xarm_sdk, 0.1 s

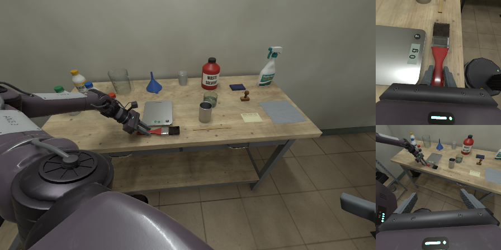R 347 -80 398, 25 76 -60, 95 -30 1, 110. L 387 547 23, 46 -45 -77, -70 -71 0, 26. Camera 116 54 595, 54 45 -71, 64 -77 0
right.set_servo_cartesian([347.2, -80.3, 398.4, 179.4, -53.1, 72.8])
right.set_gripper_position(850)
left.set_servo_cartesian([386.8, 547.3, 22.9, -179.7, -40.0, -44.9])
left.set_gripper_position(197)

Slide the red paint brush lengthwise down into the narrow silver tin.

right.set_servo_cartesian([347.1, -80.4, 398.5, 179.3, -53.2, 72.8])
left.set_servo_cartesian([386.4, 547.2, 54.1, -179.7, -40.1, -44.9])
left.set_gripper_position(0)
